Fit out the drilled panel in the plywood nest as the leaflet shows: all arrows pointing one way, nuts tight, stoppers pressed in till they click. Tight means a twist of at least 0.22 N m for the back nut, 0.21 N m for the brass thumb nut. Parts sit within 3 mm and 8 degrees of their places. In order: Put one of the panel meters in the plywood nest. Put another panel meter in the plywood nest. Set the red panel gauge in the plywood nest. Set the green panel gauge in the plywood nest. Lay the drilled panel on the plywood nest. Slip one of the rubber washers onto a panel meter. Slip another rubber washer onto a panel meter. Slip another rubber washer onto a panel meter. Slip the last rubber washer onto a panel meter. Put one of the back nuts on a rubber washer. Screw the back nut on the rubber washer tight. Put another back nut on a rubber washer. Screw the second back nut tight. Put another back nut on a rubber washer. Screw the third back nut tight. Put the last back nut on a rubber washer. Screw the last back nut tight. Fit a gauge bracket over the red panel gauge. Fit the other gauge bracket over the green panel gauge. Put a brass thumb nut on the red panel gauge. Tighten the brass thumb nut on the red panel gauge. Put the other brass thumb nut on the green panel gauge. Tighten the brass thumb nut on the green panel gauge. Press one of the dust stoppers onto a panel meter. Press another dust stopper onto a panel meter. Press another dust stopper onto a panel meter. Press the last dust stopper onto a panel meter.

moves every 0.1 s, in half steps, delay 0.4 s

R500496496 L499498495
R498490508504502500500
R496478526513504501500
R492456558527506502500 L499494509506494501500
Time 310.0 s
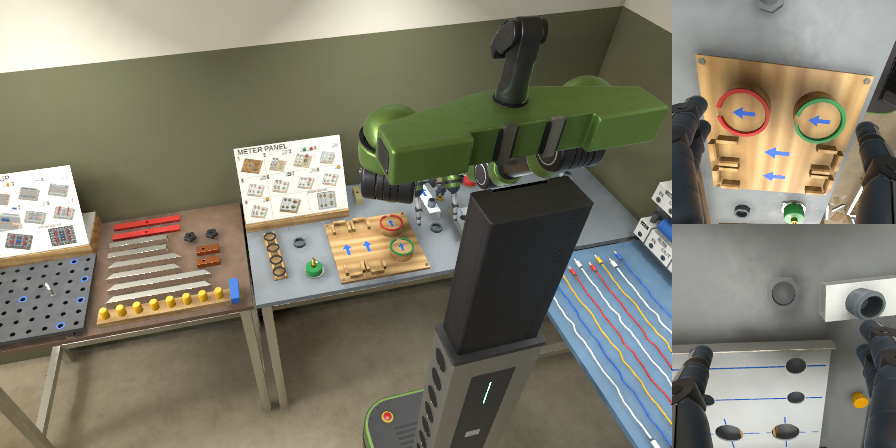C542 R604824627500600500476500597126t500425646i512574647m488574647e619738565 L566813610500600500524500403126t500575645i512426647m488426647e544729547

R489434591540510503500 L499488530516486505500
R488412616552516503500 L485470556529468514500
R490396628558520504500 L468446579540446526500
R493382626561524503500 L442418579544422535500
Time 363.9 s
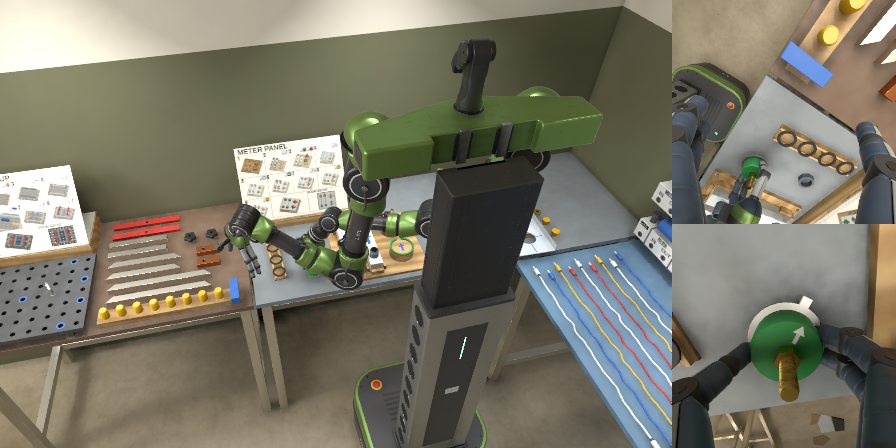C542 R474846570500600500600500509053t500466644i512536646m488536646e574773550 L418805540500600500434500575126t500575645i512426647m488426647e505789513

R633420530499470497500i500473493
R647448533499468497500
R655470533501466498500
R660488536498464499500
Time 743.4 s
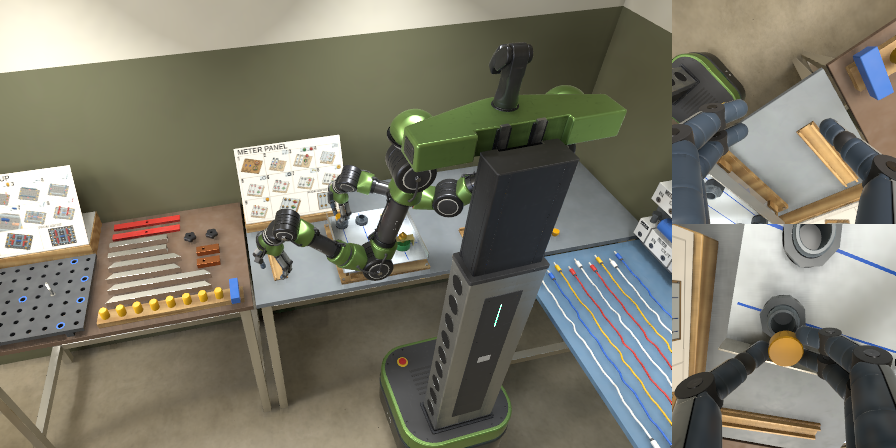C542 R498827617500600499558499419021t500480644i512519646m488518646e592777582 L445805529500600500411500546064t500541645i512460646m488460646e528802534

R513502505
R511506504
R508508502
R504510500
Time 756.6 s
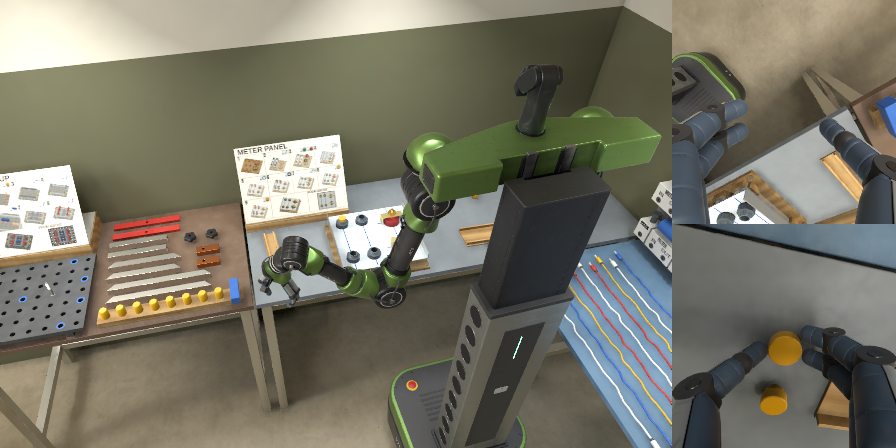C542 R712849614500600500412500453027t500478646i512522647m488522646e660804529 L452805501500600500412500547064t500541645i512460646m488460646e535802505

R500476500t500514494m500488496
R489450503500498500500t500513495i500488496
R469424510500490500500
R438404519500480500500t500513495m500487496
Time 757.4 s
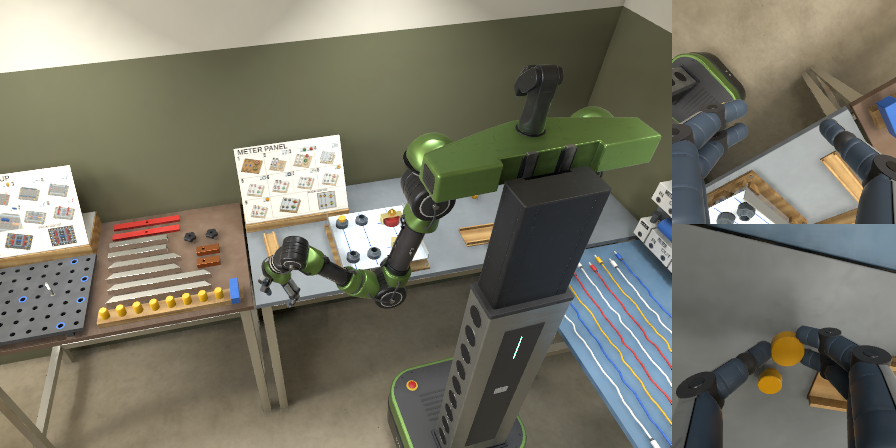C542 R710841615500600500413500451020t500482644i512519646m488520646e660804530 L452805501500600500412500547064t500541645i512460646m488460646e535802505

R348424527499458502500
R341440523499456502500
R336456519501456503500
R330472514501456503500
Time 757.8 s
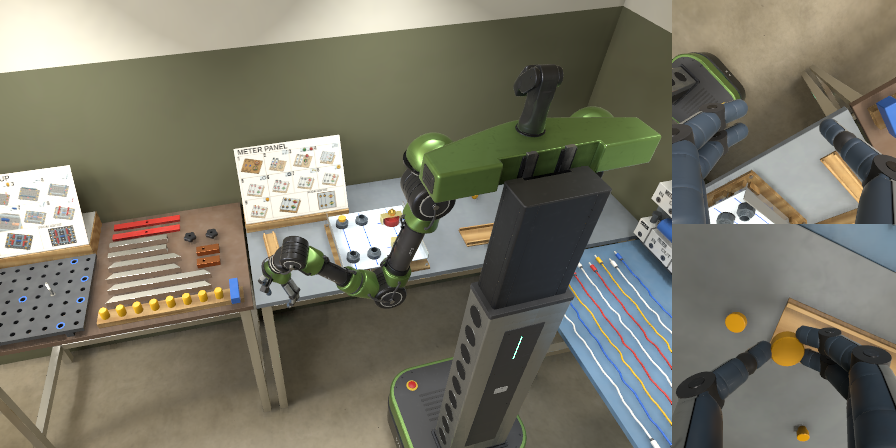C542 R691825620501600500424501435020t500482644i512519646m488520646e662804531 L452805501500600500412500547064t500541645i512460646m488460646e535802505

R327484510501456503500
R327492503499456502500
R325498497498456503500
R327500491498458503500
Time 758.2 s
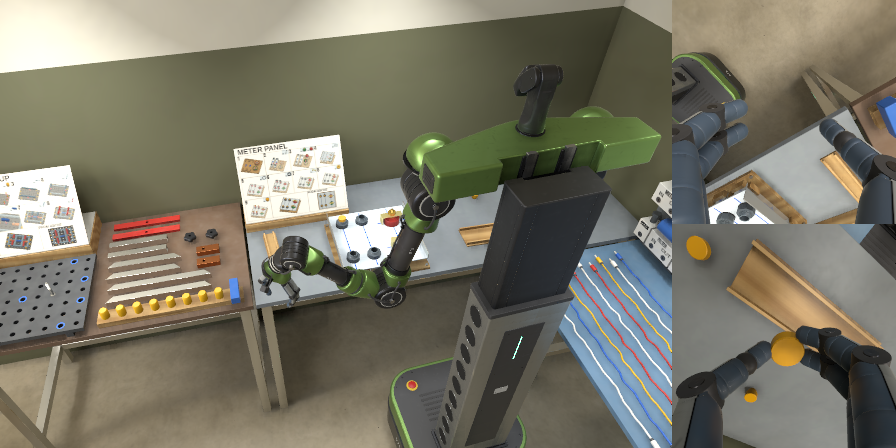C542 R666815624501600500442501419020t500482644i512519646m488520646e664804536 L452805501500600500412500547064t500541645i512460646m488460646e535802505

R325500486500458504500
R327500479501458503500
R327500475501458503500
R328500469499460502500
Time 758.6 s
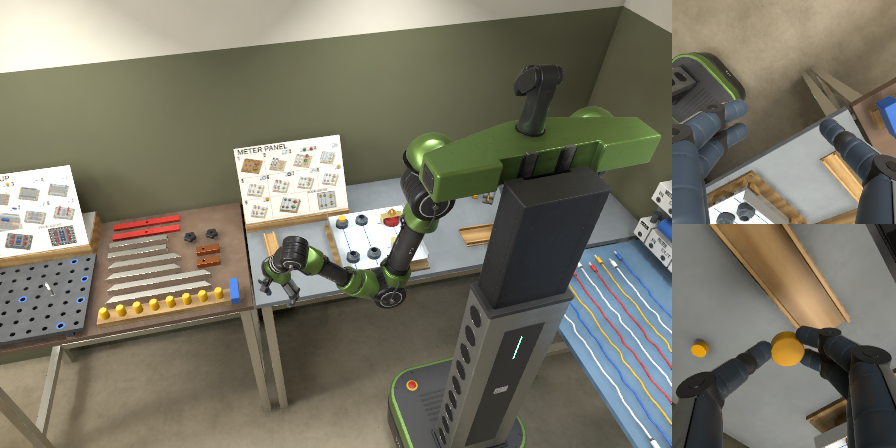C542 R639814625501600500462500407020t500482644i512519646m488520646e662804541 L452805501500600500412500547064t500541645i512460646m488460646e535802505

R329500463499460502500
R331500456499460502500
R332500450501460503500
R333500444501460503500
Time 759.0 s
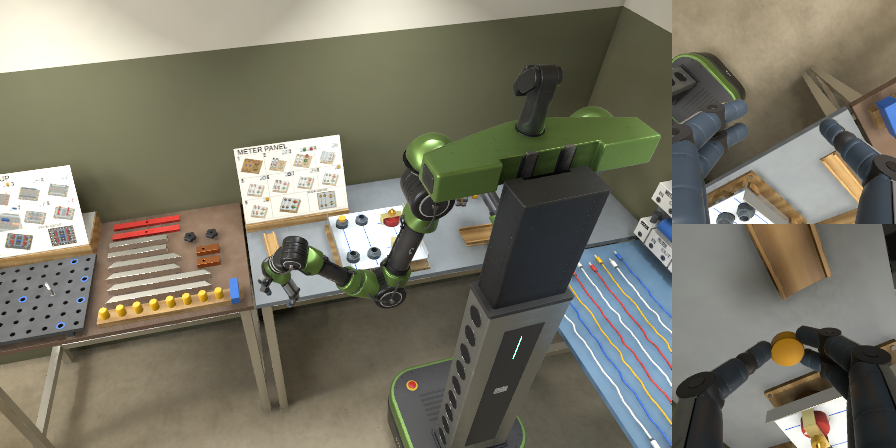C542 R611814622501600500484500401020t500482644i512519646m488520646e656804547 L452805501500600500412500547064t500541645i512460646m488460646e535802505

R335500441499462502500
R337502434499462502500
R340504429499462502500t500512496
R344510422499460502500
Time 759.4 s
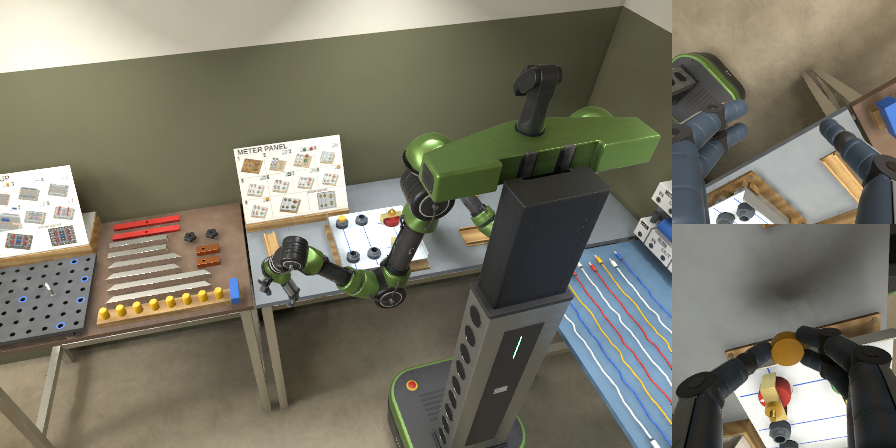C542 R584814616501600500506500400020t500482644i512519646m488520646e646801552 L452805501500600500412500547064t500541645i512460646m488460646e535802505

R347514417501460503500
R350520412501462503500
R352524409501462503500m500488496
R358526403499462502500t500512496i500489496
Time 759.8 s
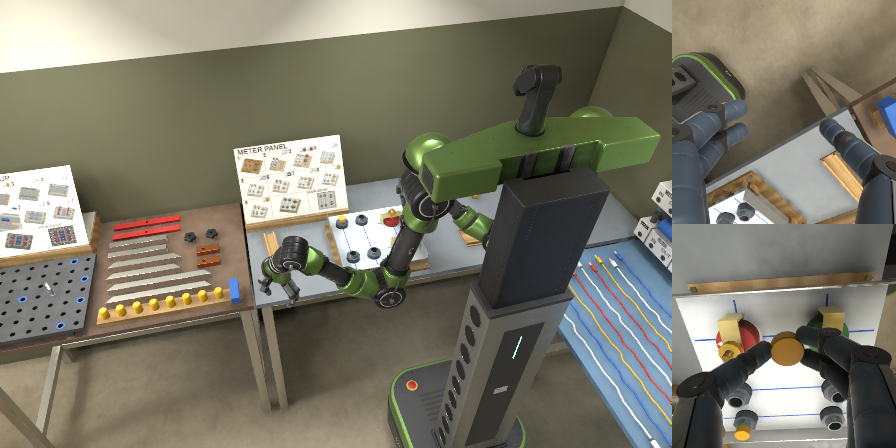C542 R562815607501600500524500403020t500482644i512519646m488520646e633798553 L452805501500600500412500547064t500541645i512460646m488460646e535802505

R361526397499462502500
R371524399499462502500t500511496m500489496
R385524403498466503500
R412524421498472503500
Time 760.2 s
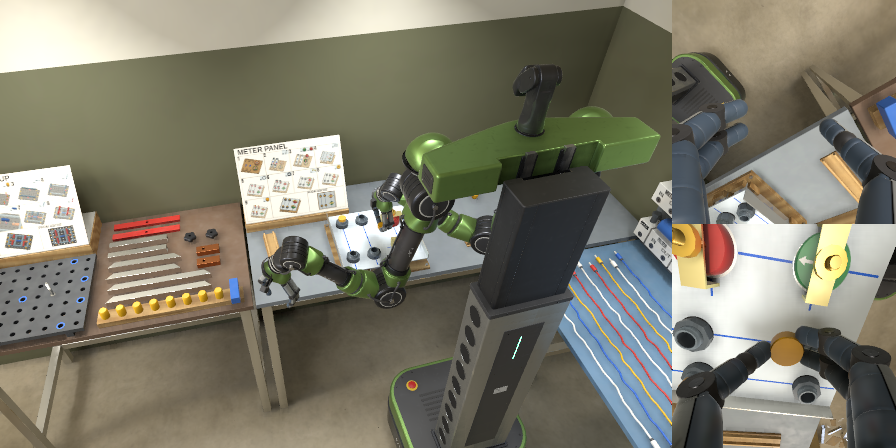C542 R534818592501600501546500411020t500481644i512518646m488520646e621793552 L452805501500600500412500547064t500541645i512460646m488460646e535802505

R442528445501482503500
R467524469501490503500
hold
R497506494
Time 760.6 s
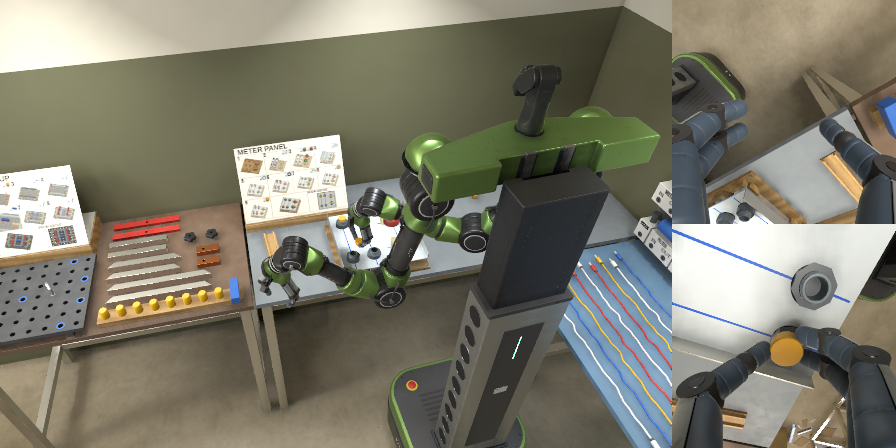C542 R514822577501600500563499422021t500481644i512518646m488520646e609786548 L452805501500600500412500547064t500541645i512460646m488460646e535802505

hold
hold
hold
hold
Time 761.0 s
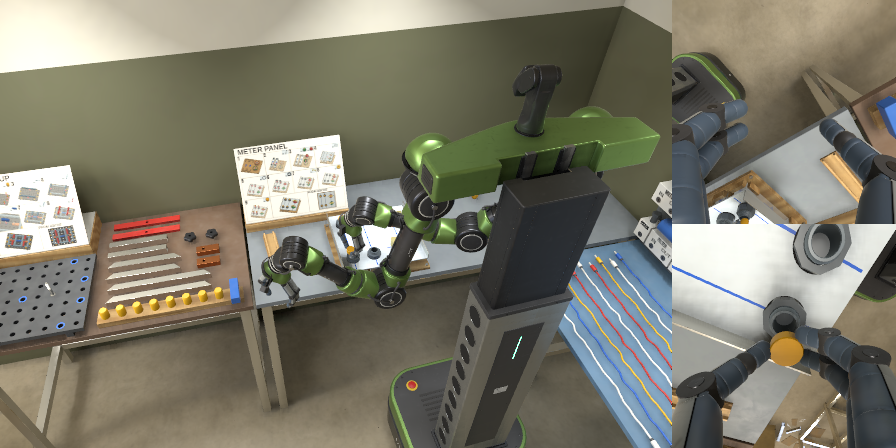C542 R508826572501600500568500426021t500481644i512518646m488520646e604783546 L452805501500600500412500547064t500541645i512460646m488460646e535802505

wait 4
R504498500
R508500502
R510500506498500499500
R510502506
R509502508
R509502508
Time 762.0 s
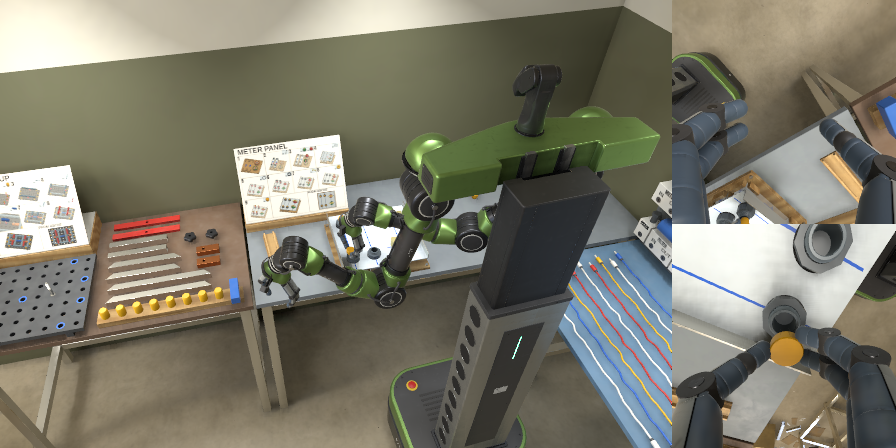C542 R508826571500600500568500426021t500481644i512518646m488520646e605783546 L452805501500600500412500547064t500541645i512460646m488460646e535802505

R511502509
R512502507498500499500
R510504506
R508508502
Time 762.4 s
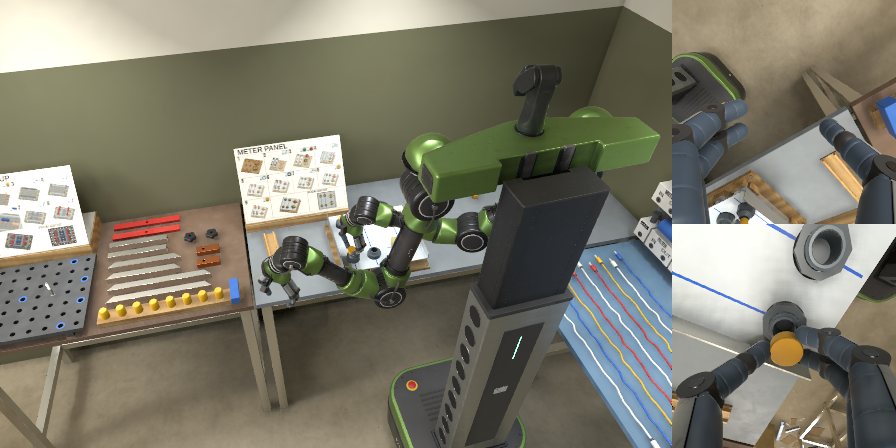C542 R509827573501600499568499426021t500481644i512518646m488520646e605784546 L452805501500600500412500547064t500541645i512460646m488460646e535802505

R504510500m500488496
R503512499
R503510499
hold
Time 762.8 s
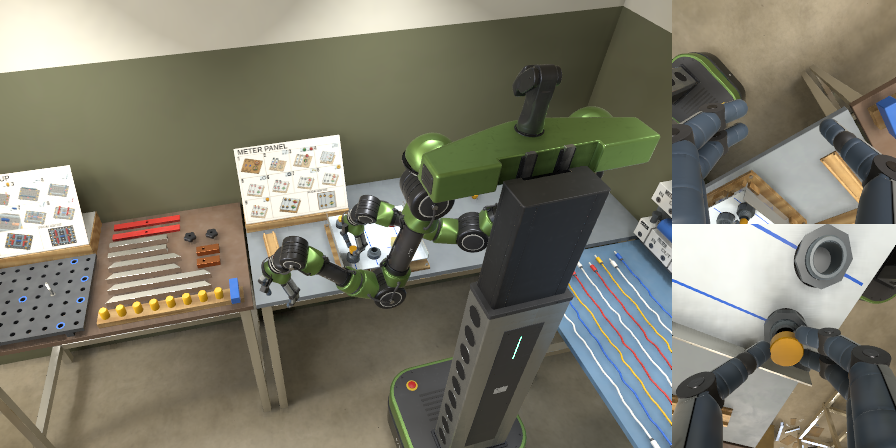C542 R511827574501600499568498426021t500481644i512518646m488520646e606784547 L452805501500600500412500547064t500541645i512460646m488460646e535802505

hold
hold
R503504499t500515495i500487496m500485495
R503506499t500523490i500481492m500479491
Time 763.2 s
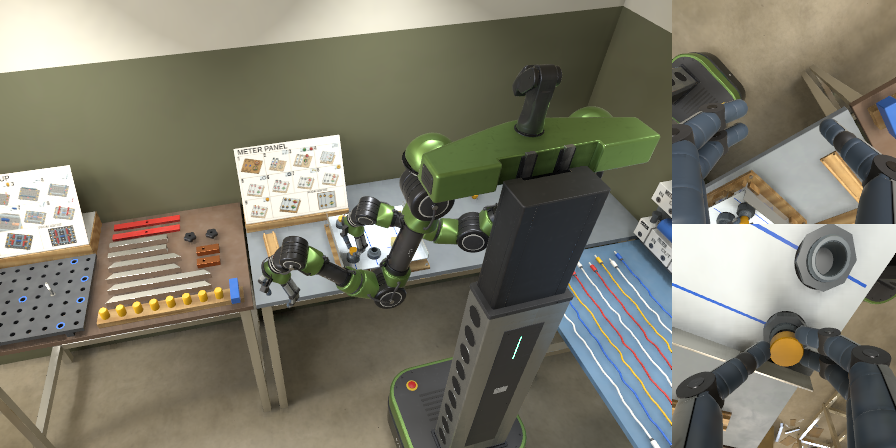C542 R511829574501600498568498426020t500481644i512518646m488520646e607784547 L452805501500600500412500547064t500541645i512460646m488460646e535802505

R503510499t500524489i500480492m500478491
R503510499
R503512499m500479491
R503512499
R503514499t500522490i500481492
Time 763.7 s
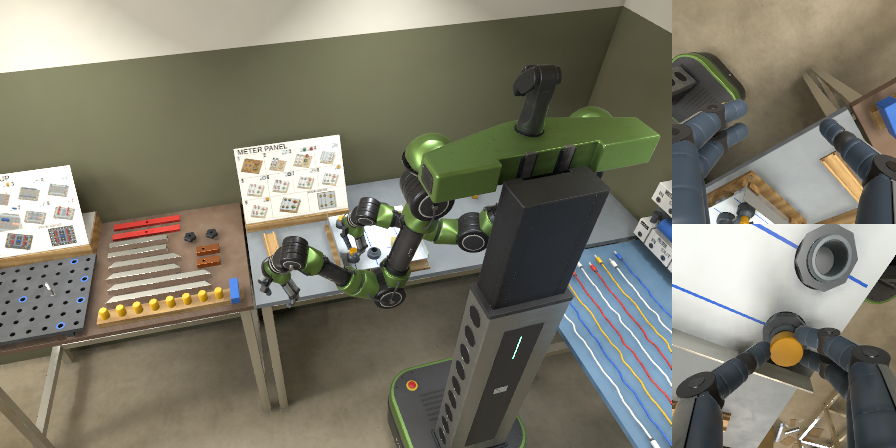C542 R511830574501600498568498426020t500481644i512518646m488519646e607785547 L452805501500600500412500547064t500541645i512460646m488460646e535802505

R503516499
hold
Rt500524489i500480492m500478491
Rt500525489i500479492m500477491
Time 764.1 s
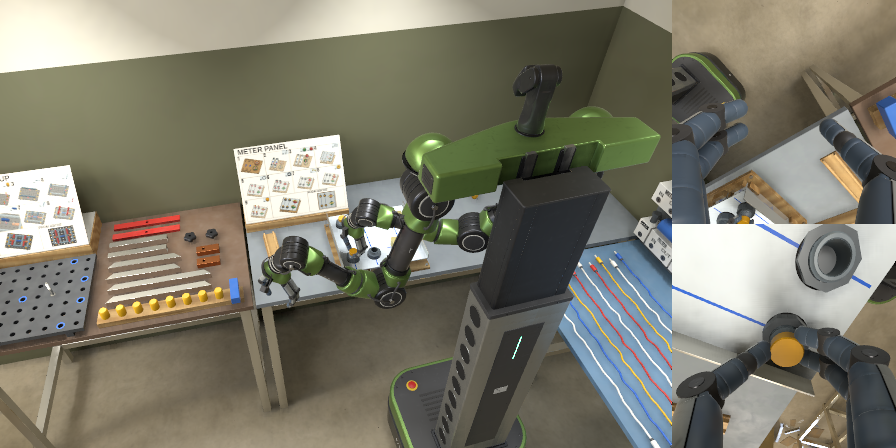C542 R511831574501600499568498426019t500482644i512518646m488519645e607785547 L452805501500600500412500547064t500541645i512460646m488460646e535802505

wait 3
R504510500
R504504500
R504500500
R504498500
R504496500
Rt500524490m500478491
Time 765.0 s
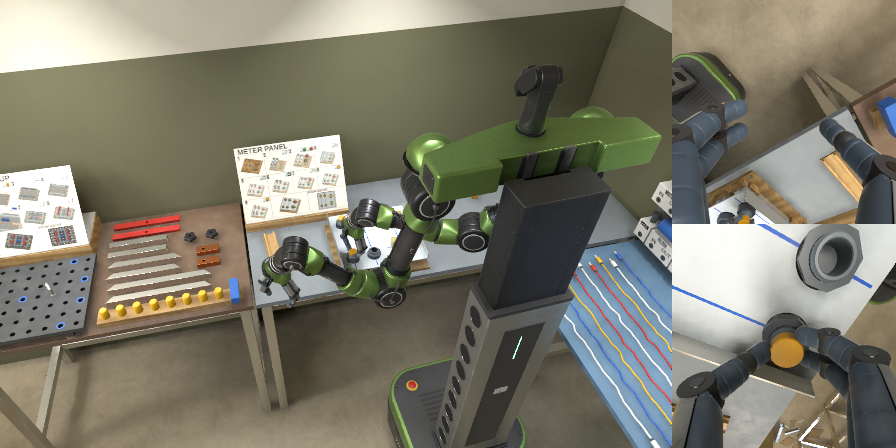C542 R511831574501600499568498426019t500482644i512518646m488519645e606784547 L452805501500600500412500547064t500541645i512460646m488460646e535802505

hold
hold
Rt500523490i500481492
hold
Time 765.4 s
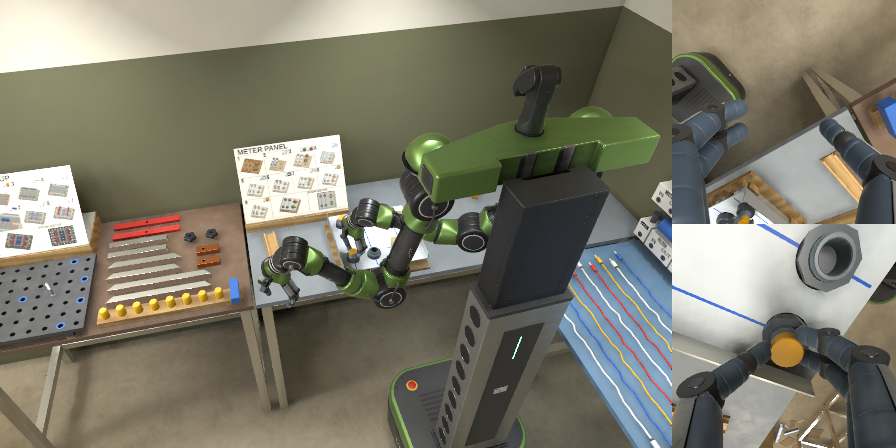C542 R511831574502600498568498426019t500482644i512518646m488519645e607785547 L452805501500600500412500547064t500541645i512460646m488460646e535802505

Rt500522491i500482493m500480492
Rt500521491
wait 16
R503500499t500512496i500490497m500489497
Rt500501500i500499500m500499500
Rt500499500i500501500m500501500
Rt500498500i500502500m500502500
R503490499t500497500i500503500m500503500
R506476501t500493500i500508500m500507500
R520458514500504500500t500492500i500508500m500507500
R537450531500510500500t500495500m500504500
R568456558500520500500
R596468582502528501500t500499500
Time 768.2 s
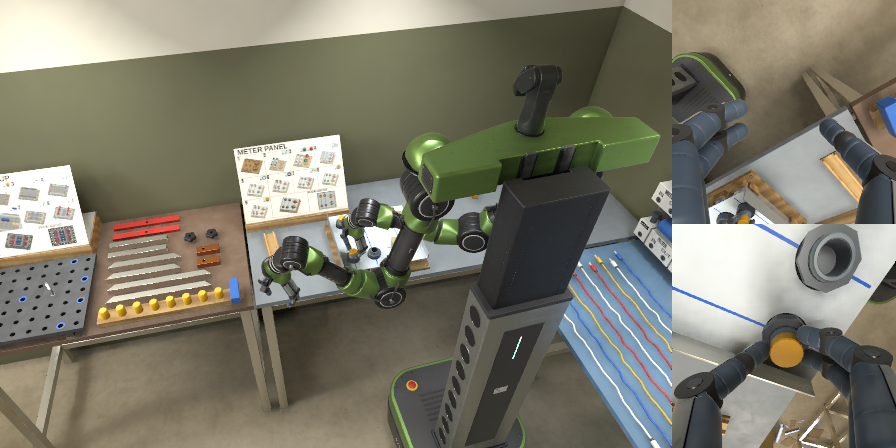C542 R511831574502600498568498426025t500479645i512520646m488522646e607785547 L452805501500600500412500547064t500541645i512460646m488460646e535802505

R621478599500532500500
R634482604500536500500
R643484605500538500500
R647486600501538498500
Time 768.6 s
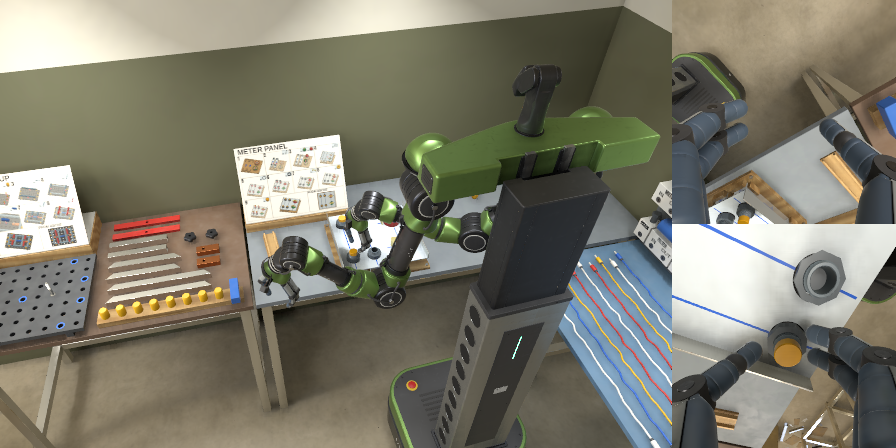C542 R515824578501600498564498423039t500472645i512528646m488528646e609786548 L452805501500600500412500547064t500541645i512460646m488460646e535802505

R651488595501538498500
R654490590501538498500
R657492585501538498500
R660496582501538498500
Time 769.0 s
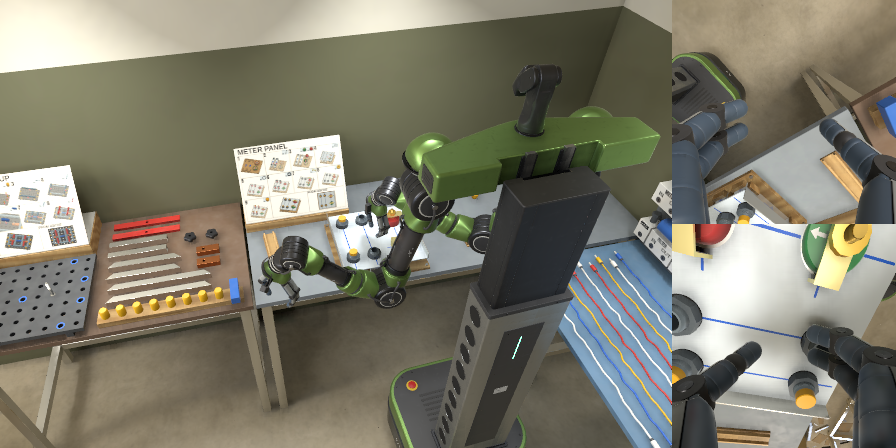C542 R535821594500600498549498413040t500471645i512528646m488528646e621793552 L452805501500600500412500547064t500541645i512460646m488460646e535802505

R663498577501538498500
R666500572501538498500
R668500566501538498500
R669498560501540498500
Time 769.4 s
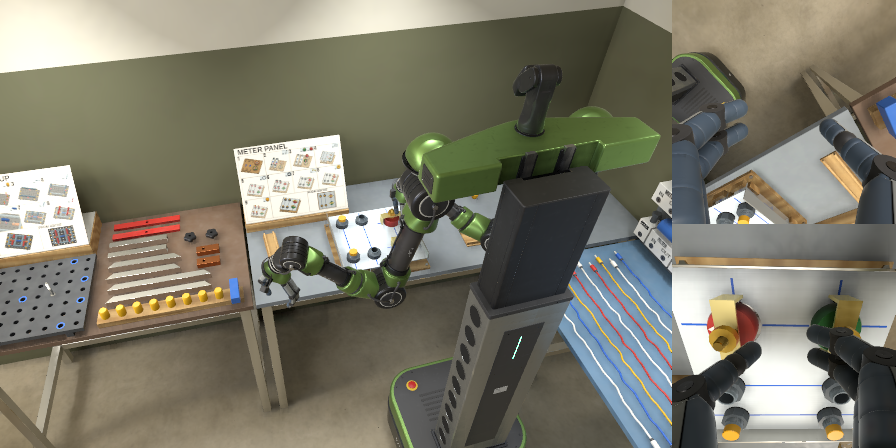C542 R559820609500600498530498404040t500471645i512528646m488528646e633798554 L452805501500600500412500547064t500541645i512460646m488460646e535802505

R670498554501540498500
R673500548501540498500
R674500544501540498500
R677500539501540498500
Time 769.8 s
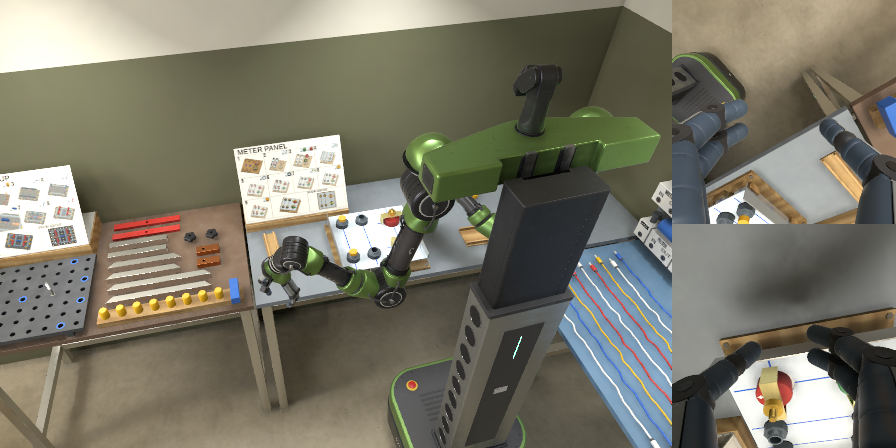C542 R584820622499600498509499400040t500471645i512528646m488528646e645801553 L452805501500600500412500547064t500541645i512460646m488460646e535802505

R678500533501540498500
R678500528501540498500
R679500524503540499500
R680502517501540498500
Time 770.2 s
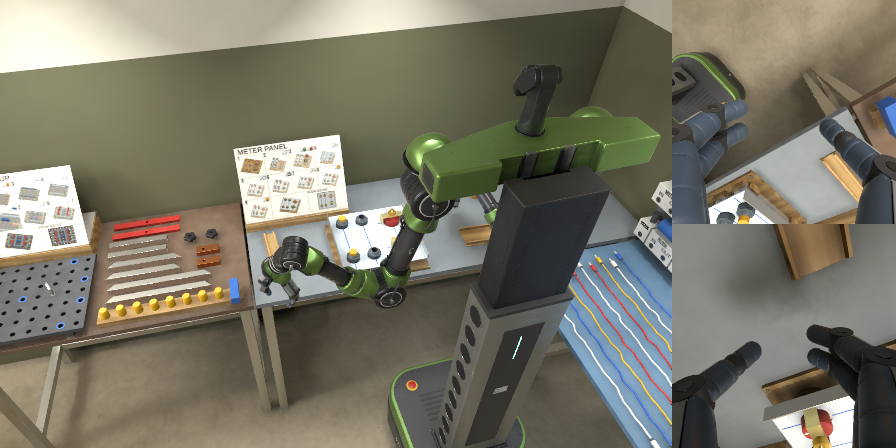C542 R611820630499600499487498401040t500471645i512528646m488528646e654803551 L452805501500600500412500547064t500541645i512460646m488460646e535802505

R679506510501542498500
R680512506501542498500
R678522500501542498500
R677532495502542497500
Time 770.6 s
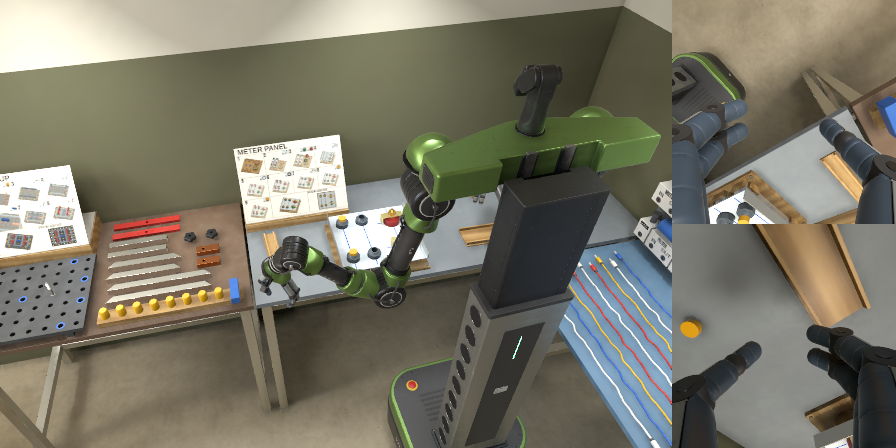C542 R639820635499600499466499406040t500471645i512528646m488528646e660804547 L452805501500600500412500547064t500541645i512460646m488460646e535802505

R675542491502544497500
R669550485499544497500
R654554483499540497500
R634554481499534497500
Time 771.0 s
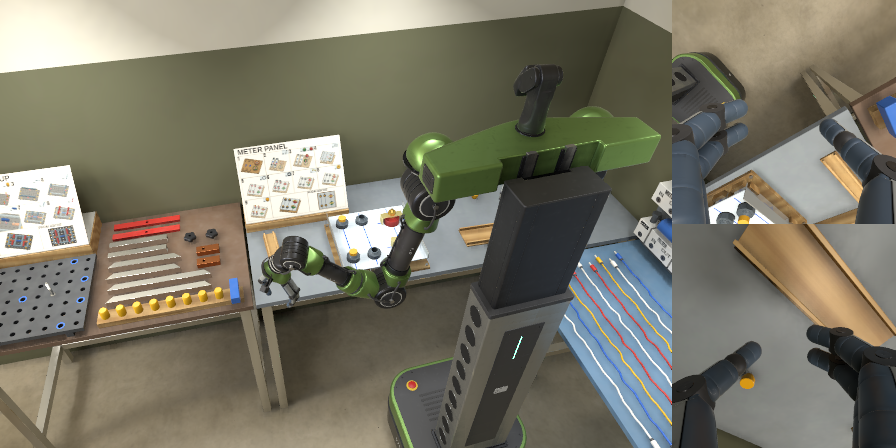C542 R667821636498600499445499416040t500471645i512528646m488528646e663804545 L452805501500600500412500547064t500541645i512460646m488460646e535802505

R604544485501526498500
R574534488501520498500
R543520493
hold
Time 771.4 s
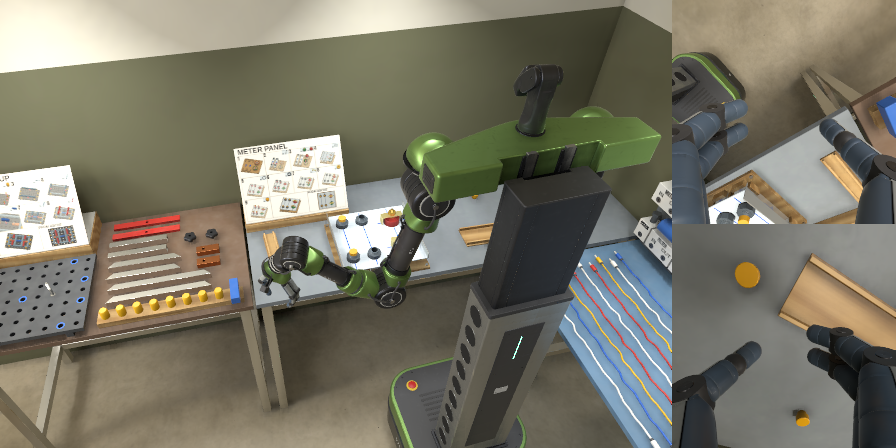C542 R694828635498600500427499431040t500471645i512528646m488528646e665804544 L452805501500600500412500547064t500541645i512460646m488460646e535802505

hold
hold
hold
hold
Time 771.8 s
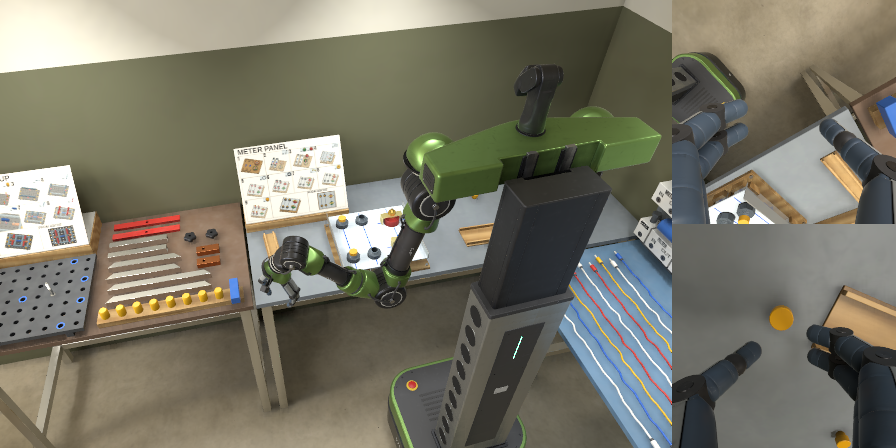C542 R707835633499600500419499441040t500471645i512528646m488528646e666804545 L452805501500600500412500547064t500541645i512460646m488460646e535802505

hold
hold
R498500499
hold
hold
R501500498
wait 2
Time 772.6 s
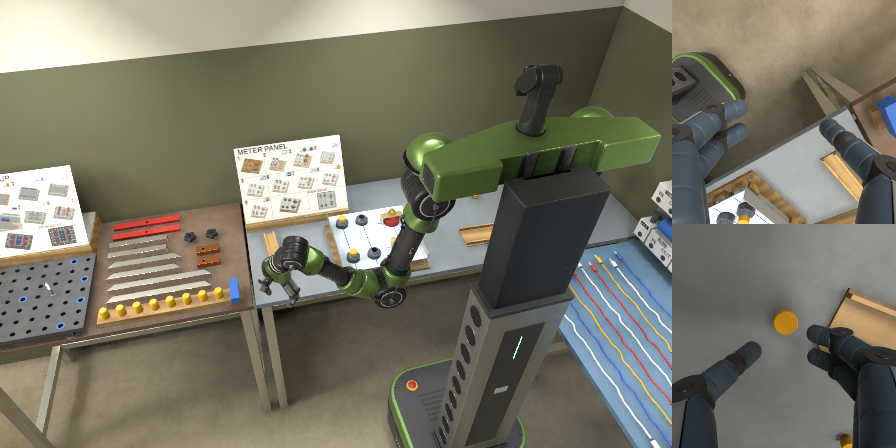C542 R708835633499600500419499442040t500471645i512528646m488528646e666804545 L452805501500600500412500547064t500541645i512460646m488460646e535802505

R503516495501500498500
R504534493
R503556490
R503570490
R502566492500502500500
R503552495
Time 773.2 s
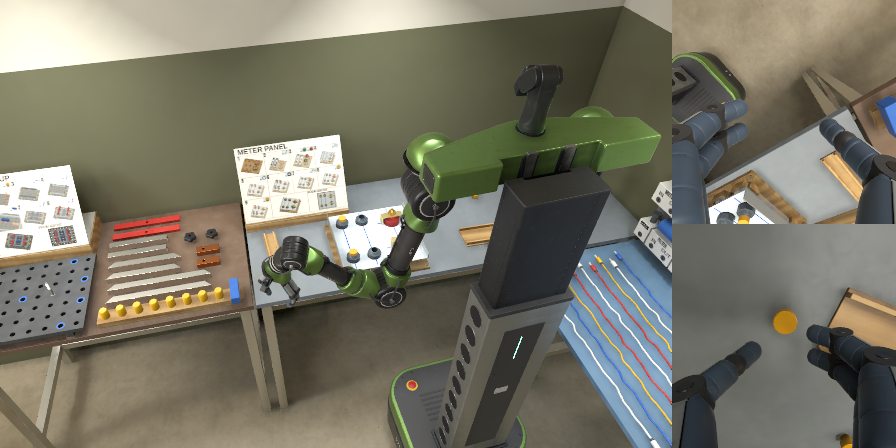C542 R708836633499600500419500442040t500471645i512528646m488528646e666804544 L452805501500600500412500547064t500541645i512460646m488460646e535802505

R502530497
hold
R501506498
hold
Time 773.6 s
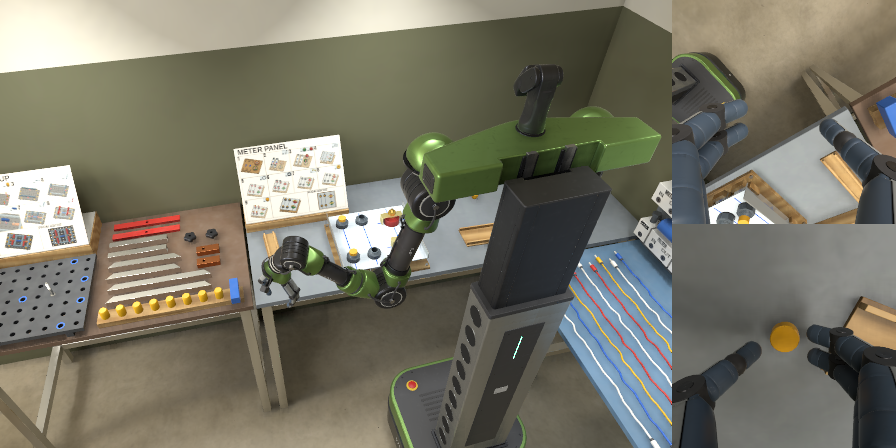C542 R708845631500600500419500442040t500471645i512528646m488528646e665804541 L452805501500600500412500547064t500541645i512460646m488460646e535802505

hold
hold
Rt500508500i500495500m500493500
Rt500509500m500490500
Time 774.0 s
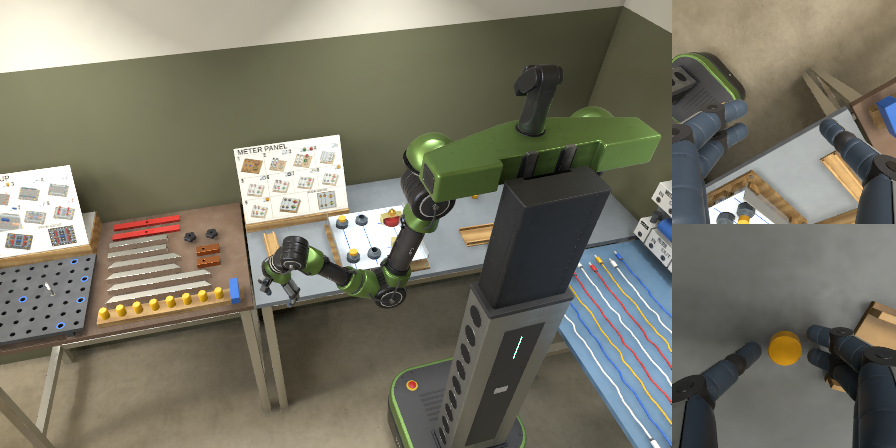C542 R709849631500600500418500442040t500471645i512528646m488528646e665804541 L452805501500600500412500547064t500541645i512460646m488460646e535802505

Rt500504500m500496500
Rt500504500i500495500m500496500
hold
Rt500500501i500499500m500500501
Rt500509497i500494498m500493498
